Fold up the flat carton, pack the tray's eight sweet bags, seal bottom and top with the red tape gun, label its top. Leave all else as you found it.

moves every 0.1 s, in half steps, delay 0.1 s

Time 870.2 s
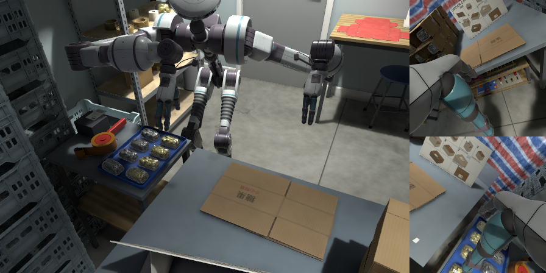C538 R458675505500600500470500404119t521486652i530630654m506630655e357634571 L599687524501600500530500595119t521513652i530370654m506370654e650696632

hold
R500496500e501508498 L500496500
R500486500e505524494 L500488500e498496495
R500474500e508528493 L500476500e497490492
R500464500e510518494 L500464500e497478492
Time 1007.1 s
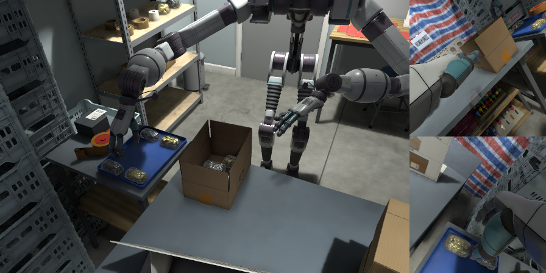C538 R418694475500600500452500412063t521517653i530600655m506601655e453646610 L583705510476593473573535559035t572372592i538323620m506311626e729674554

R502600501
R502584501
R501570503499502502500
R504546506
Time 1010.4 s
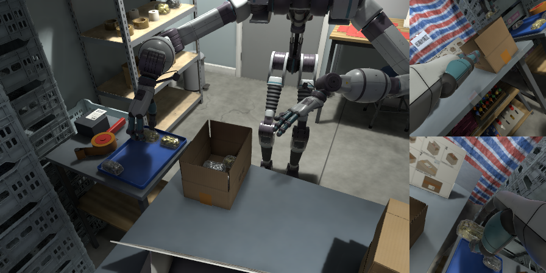C538 R445669471500600492453493412039t521529653i530587655m506589654e451641612 L582705510477594473573535559035t572372592i538323620m506311626e729674554

R616490476492494498500
R616490476492494498500
R615490478492496498500
R615492478490496497500e521520470
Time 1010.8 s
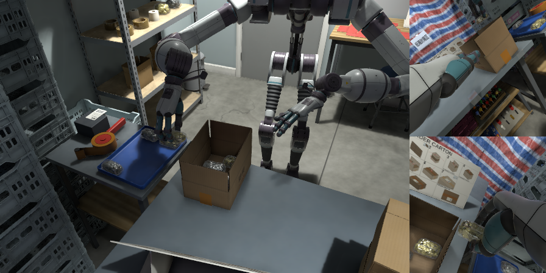C538 R470667466501599486456488411039t521529653i530587655m506589654e455646606 L582705510477594473573535559035t572372592i538323620m506311626e729674554

R615492478489494499500e522518468
R615490478491494500500e527520462
R615490478492494498500e533520458
R606490478492496498500e532520460
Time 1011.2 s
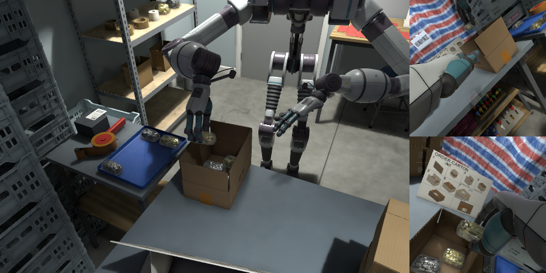C538 R496665460502598478460481411039t521529653i530587655m506589654e461650598 L582705510477594473573535559035t572372592i538323620m506311626e729674554

R566494487
R521500497498498499500
hold
hold
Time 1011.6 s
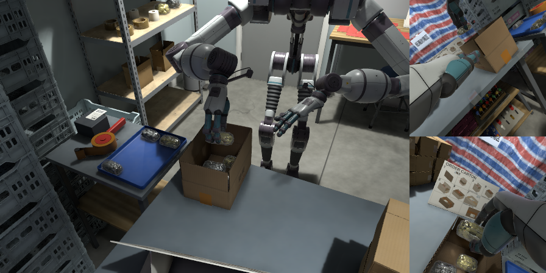C538 R504664458503597476461479411039t521529653i530587655m506589654e464652595 L582705510476593473573535559035t572372592i538323620m506311626e729674554

hold
hold
R502552496
R501606494
